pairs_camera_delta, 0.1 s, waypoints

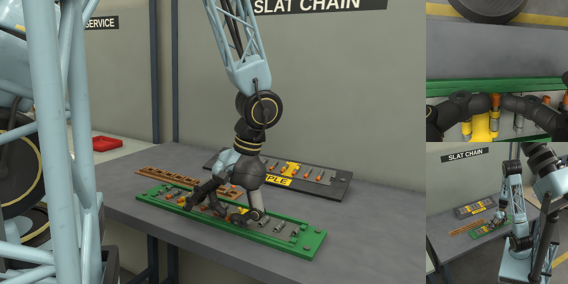R 35 179 761, -21 92 33, -82 -35 46, 13, tips 0 -21 157, 30 96 176, 0 16 160, -30 100 175. Camera 394, 2 -96 -26

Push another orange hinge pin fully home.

position x=-8 y=+3 z=-9 rotation rx=-0.5 ry=+0.3 rz=+0.4 grip=+1 thumb thumb_x=+0 thumb_y=-2 thumb_z=+1 index index_x=+0 index_y=+0 index_z=+0 middle middle_x=+0 middle_y=+0 middle_z=+0 ring ring_x=+0 ring_y=+0 ring_z=+0
